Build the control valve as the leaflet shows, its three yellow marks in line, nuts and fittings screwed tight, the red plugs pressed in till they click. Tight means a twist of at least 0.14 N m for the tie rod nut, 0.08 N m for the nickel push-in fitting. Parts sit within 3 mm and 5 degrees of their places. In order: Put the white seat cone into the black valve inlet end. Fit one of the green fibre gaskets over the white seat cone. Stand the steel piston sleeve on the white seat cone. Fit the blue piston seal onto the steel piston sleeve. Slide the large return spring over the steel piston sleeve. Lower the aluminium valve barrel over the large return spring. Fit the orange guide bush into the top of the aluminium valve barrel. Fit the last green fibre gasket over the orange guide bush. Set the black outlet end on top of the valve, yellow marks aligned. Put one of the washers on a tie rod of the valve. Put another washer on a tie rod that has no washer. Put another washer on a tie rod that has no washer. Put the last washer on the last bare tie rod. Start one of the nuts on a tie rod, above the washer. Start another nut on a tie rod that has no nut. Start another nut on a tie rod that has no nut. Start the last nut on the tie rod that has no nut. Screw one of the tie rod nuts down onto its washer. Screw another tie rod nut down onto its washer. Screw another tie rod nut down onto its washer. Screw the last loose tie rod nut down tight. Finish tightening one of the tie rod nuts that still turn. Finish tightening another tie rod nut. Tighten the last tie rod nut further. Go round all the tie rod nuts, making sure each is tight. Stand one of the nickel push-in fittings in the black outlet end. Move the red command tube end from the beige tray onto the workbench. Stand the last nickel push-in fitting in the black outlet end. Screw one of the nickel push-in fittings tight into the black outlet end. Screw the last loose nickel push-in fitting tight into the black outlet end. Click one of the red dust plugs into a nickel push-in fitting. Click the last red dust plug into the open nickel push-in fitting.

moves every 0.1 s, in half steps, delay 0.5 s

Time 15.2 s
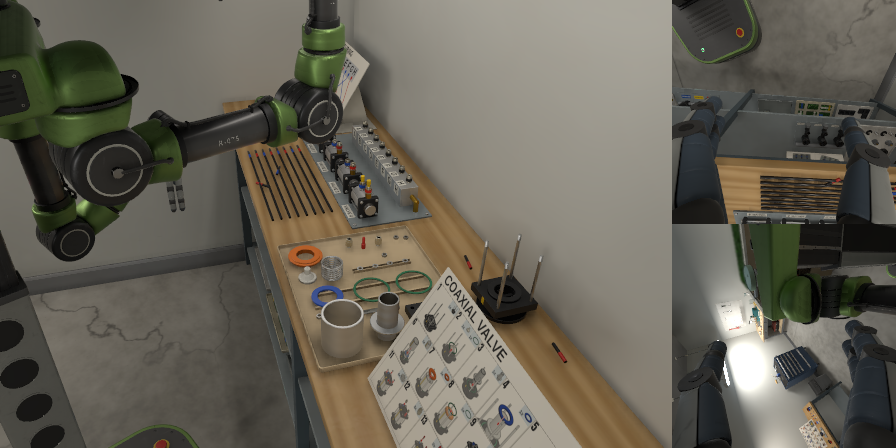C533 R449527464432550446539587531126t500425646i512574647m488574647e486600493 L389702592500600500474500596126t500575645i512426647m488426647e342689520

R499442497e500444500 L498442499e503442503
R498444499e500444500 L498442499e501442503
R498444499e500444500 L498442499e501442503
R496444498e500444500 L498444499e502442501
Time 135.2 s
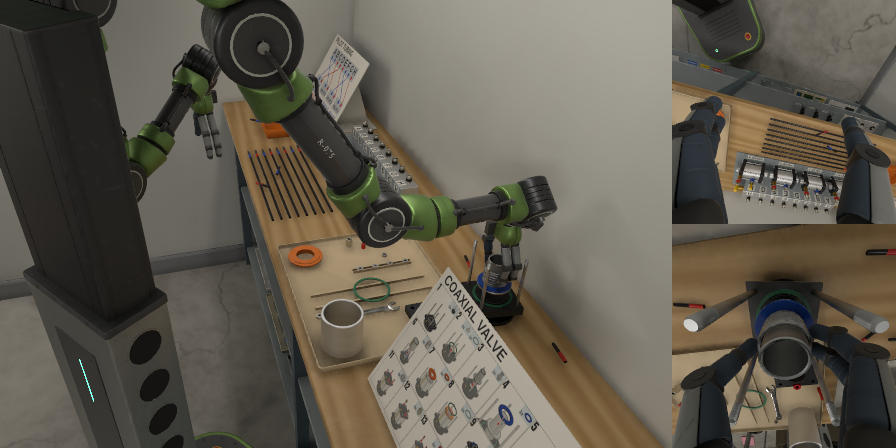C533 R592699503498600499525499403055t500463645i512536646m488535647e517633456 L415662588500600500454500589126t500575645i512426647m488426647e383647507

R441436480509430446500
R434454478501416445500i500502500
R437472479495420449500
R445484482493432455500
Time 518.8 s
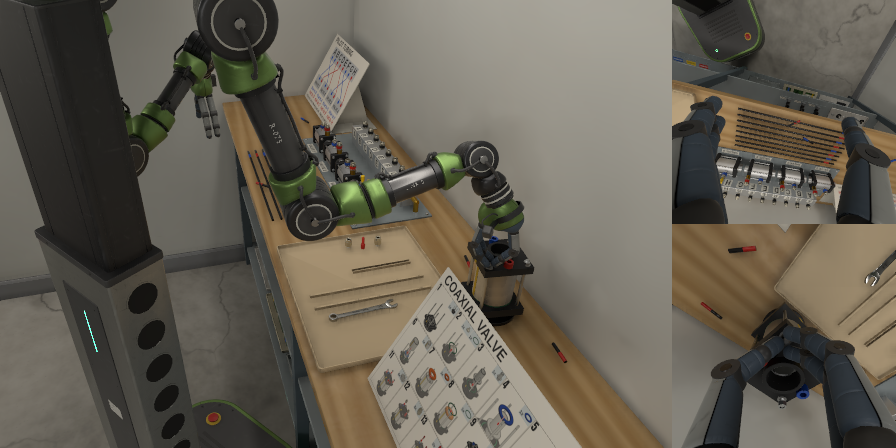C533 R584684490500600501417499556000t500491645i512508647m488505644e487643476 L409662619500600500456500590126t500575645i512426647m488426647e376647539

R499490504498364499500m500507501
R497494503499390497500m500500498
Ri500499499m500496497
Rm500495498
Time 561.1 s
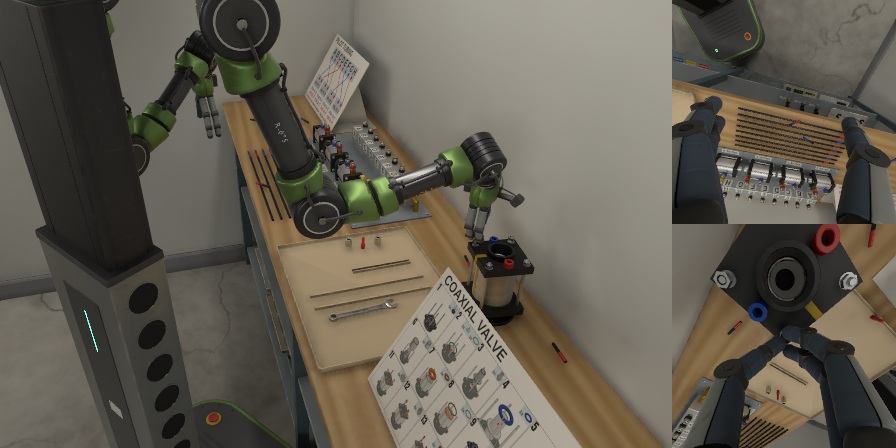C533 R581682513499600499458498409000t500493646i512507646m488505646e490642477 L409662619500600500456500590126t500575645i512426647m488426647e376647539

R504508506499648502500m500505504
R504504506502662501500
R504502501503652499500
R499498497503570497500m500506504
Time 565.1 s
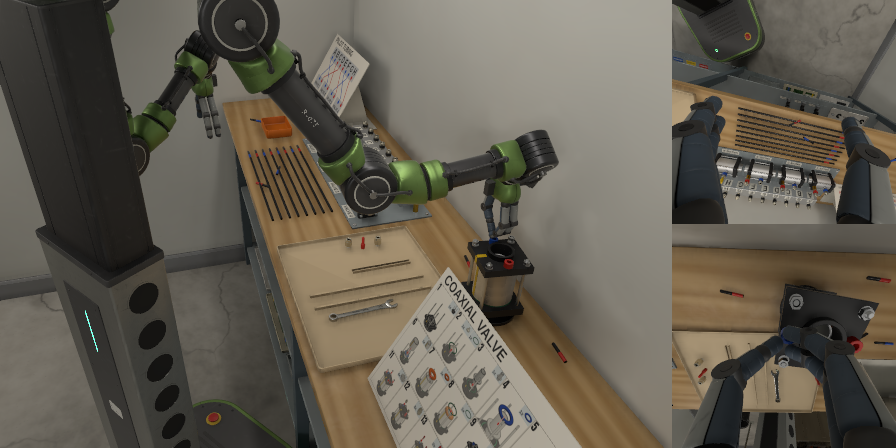C533 R591681515500600500539500408000t500490646i512508646m488508646e514631480 L409662619500600500456500590126t500575645i512426647m488426647e376647539

R498516499
R500520500500508500500
R500516500500548500500
R499512502500596500500
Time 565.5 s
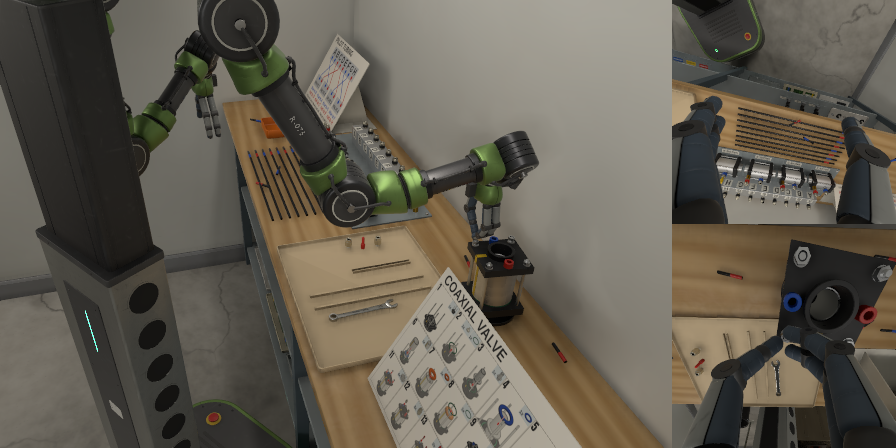C533 R581681512501600500539500408000t500490646i512508646m488508646e504637478 L409662619500600500456500590126t500575645i512426647m488426647e376647539

R502504505500636500500m500500501
R506500506500656500500t500501499
R507498504501664498500i500501501
R504494501501652496500t500502499i500502501
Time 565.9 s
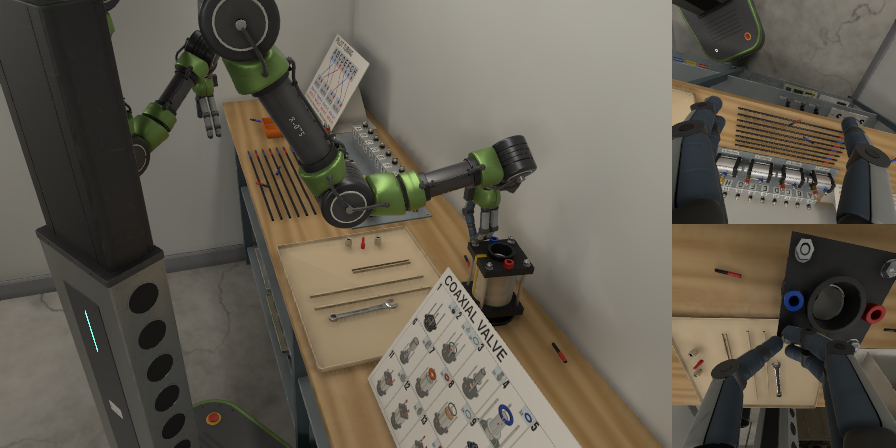C533 R580683513500600500537500407000t500490646i512508646m488508646e503637478 L410662619500600500456500590126t500575645i512426647m488426647e376647539

R499490497501570496500m500498499
R494486498503474497500t500500501i500503501m500496498
R495484502503394499500m500495498
R496484507503354499500m500499499
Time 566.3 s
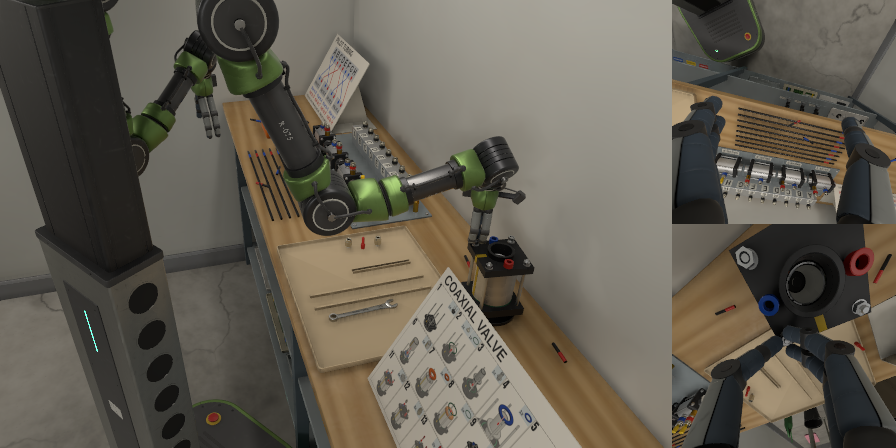C533 R581684513499600499471498404001t500491645i512507646m488509647e495641477 L409662619500600500456500590126t500575645i512426647m488426647e376647539

R494496504503338499500i500499500m500501501
R494508500504350499500m500502501
R495516496504430499500i500498499
R498516495504526501500m500501500
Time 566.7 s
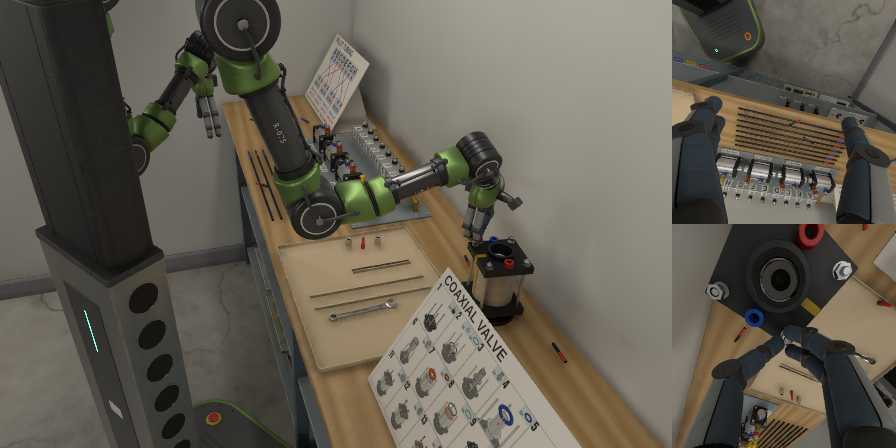C533 R581683513499600499442498419000t500492645i512509647m488507646e489643477 L409662619500600500456500590126t500575645i512426647m488426647e376647539

R500512500502606501500m500503501
R504506506499646502500m500506503
R504502506500662500500t500500499m500510505
R504500501503652499500m500510505
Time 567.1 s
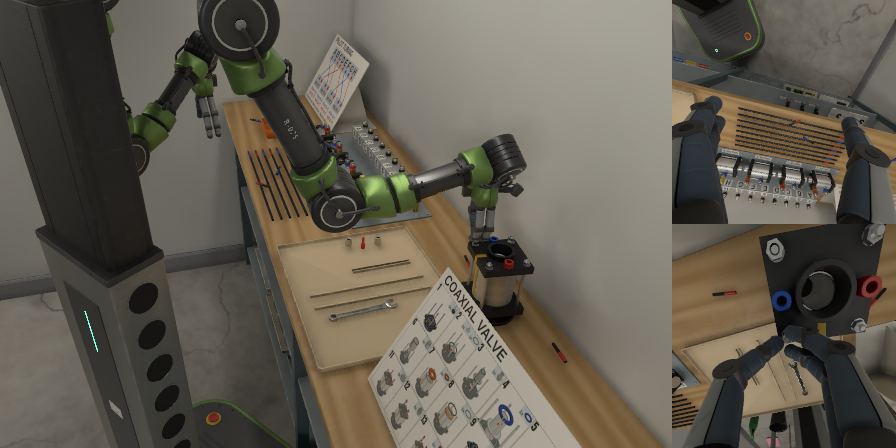C533 R581683513501600499517499401000t500491646i512509647m488507646e498639477 L409662619500600500456500590126t500575645i512426647m488426647e376647539

R499496497503570497500m500509504
R494492498503474497500m500508504
R495486502503396497500m500500501
R496484507503356499500m500495498
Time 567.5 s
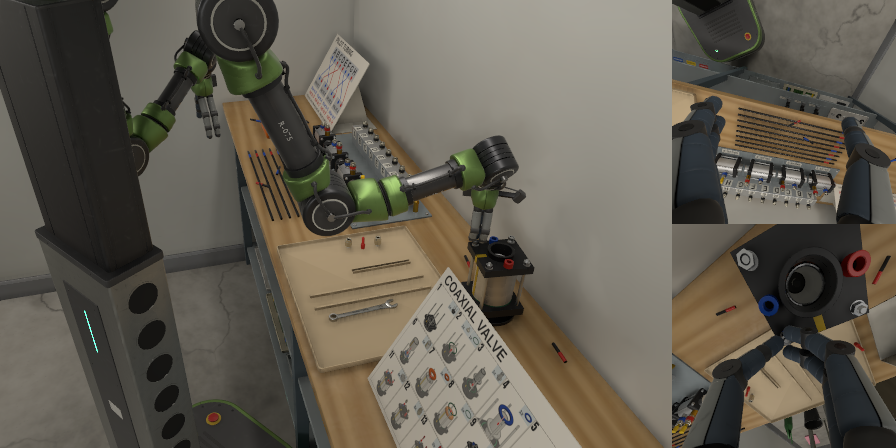C533 R581683512499600499471498404000t500491646i512508646m488506645e495641477 L409662619500600500456500590126t500575645i512426647m488426647e376647539

R494496504503340499500m500493497
R492508499503350499500
R495516496502432501500
R498516495502528501500
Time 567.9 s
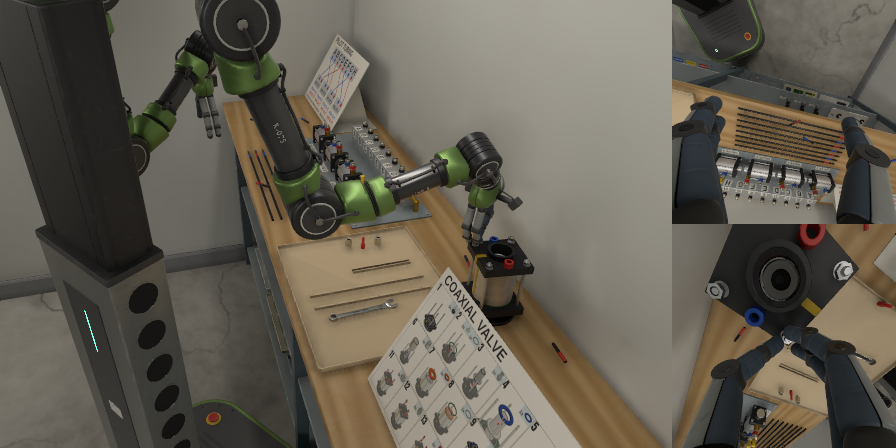C533 R581683513499600499442499418004t500491645i512508647m488515650e489643477 L409662619500600500456500590126t500575645i512426647m488426647e376647539

R504512501502606501500
R506508506502646501500
R506504506502662501500m500503503
R506500502503652499500
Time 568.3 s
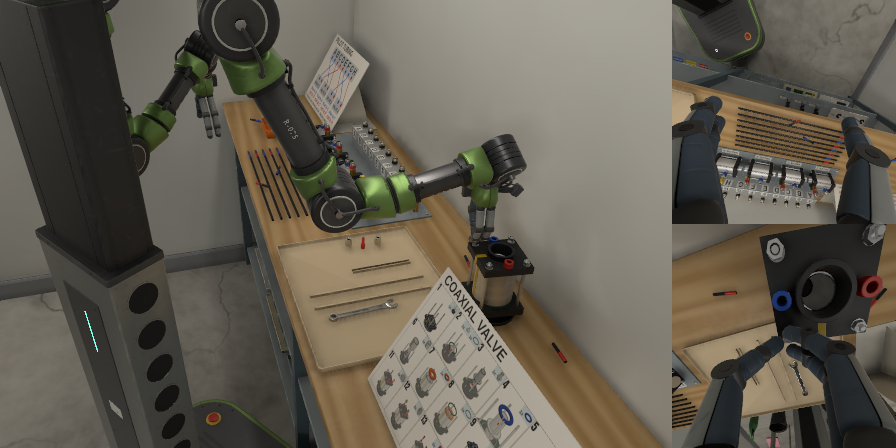C533 R581683513501600499517499402000t500491645i512508647m488508647e498639477 L409662619500600500456500590126t500575645i512426647m488426647e376647539

R503492499503570497500
R495486496503474497500m500500501
R493484502503396497500i500501501m500497499
R494484506501356498500m500496498
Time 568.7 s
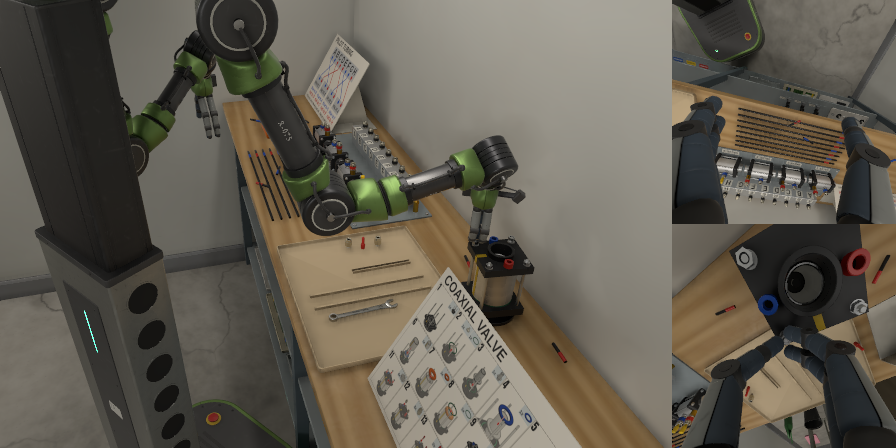C533 R581684512499600499471498404000t500491645i512508647m488507645e495641477 L409662619500600500456500590126t500575645i512426647m488426647e376647539

R494496506503340499500m500498498
R494508500503350499500i500499500m500500499
R495518496504432501500
R499516496502528501500
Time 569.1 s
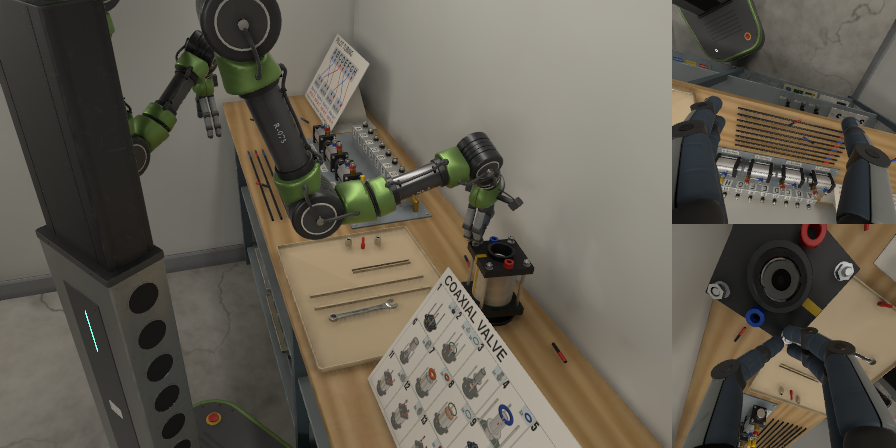C533 R581683513499600499442499418001t500491645i512508646m488510648e489643477 L410662619500600500456500590126t500575645i512426647m488426647e376647539

R503510499502606501500
R505502504500646500500i500501500m500502501
R505500504501662498500t500500501i500505501m500502502
R504496501503650499500i500508502m500502502
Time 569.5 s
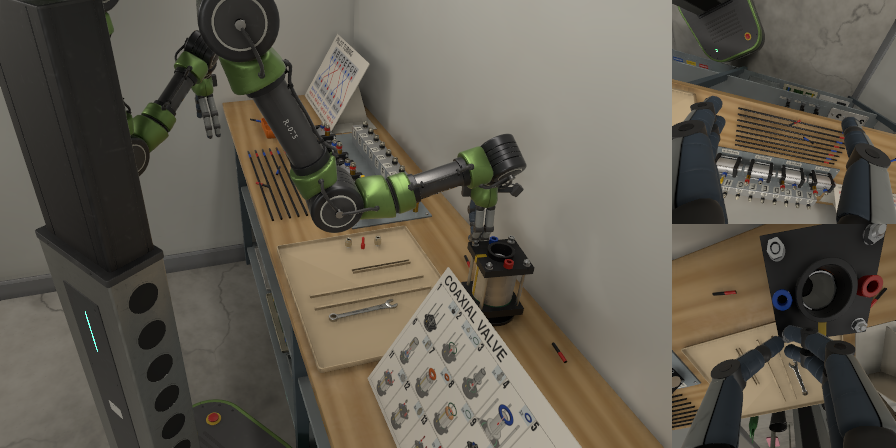C533 R580683513500600498509498400000t500491645i512509647m488507646e498639477 L409662619500600500456500590126t500575645i512426647m488426647e376647539

R499490497503570497500i500510504m500501502
R495484496503474497500i500510504m500499500
R496484501503396499500i500506503m500496498
R498486506503356499500i500498499m500497498
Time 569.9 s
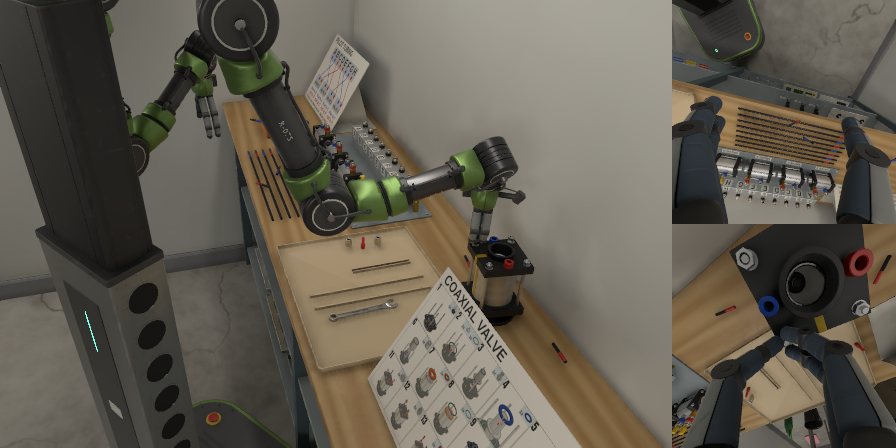C533 R581684513499600498471498404000t500491645i512505645m488508646e495641477 L409662619500600500456500590126t500575645i512426647m488426647e376647539

R496498505503340499500i500493498m500499499
R493510502503350499500
R494516498504432499500i500495498
R497516497502528501500
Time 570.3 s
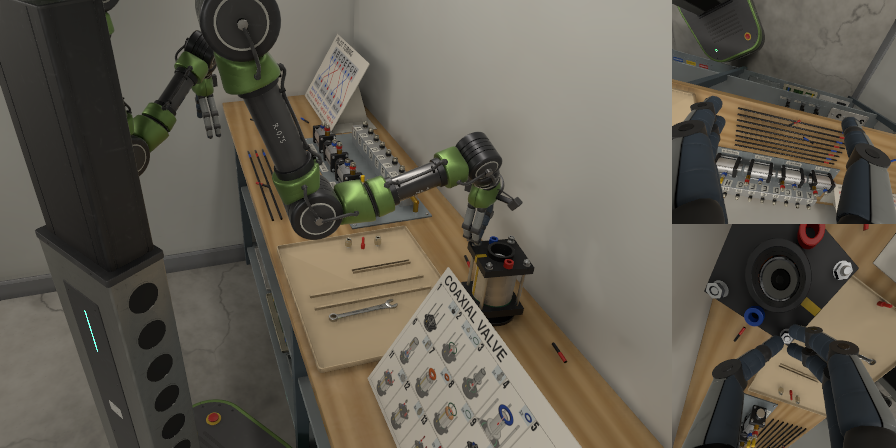C533 R581683513499600499437499422004t500491646i512514649m488510648e489643477 L409662619500600500456500590126t500575645i512426647m488426647e376647539

R503508499502606501500i500498499
R507504504500646500500t500500499i500498499m500502501
R508500503500662500500i500499500m500503502
R504496499503652499500t500501498i500500501m500504502
